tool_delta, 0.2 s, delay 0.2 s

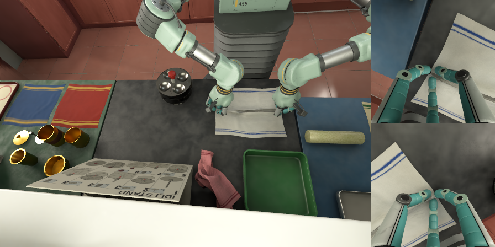R 52 735 427, -14 99 2, -36 -7 93, 11, tips 0 -13 146, 11 6 146, -13 8 146. L 314 735 401, 13 99 -2, -64 7 -77, 15, tips 0 13 146, 13 -7 147, -15 -11 146. Base. Camera 751, -11 89 44, 99 12 0

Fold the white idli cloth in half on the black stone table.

R500501502500500500489t500507500i493496500m506496500 L500500503500500500486t500494501i492505500m505505501 B500500500
